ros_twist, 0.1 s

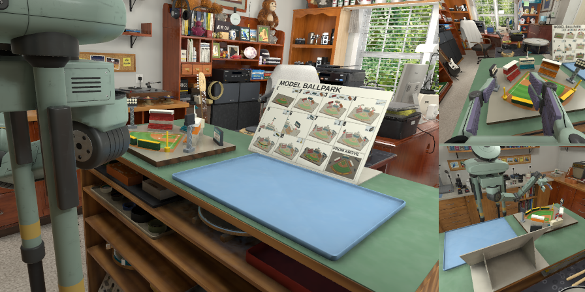R 440 483 204, 94 -15 -31, -16 -99 0, 65. Base. Camera -66 -699 349, 67 69 -27, 73 -68 5

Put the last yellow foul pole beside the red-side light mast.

finished: true
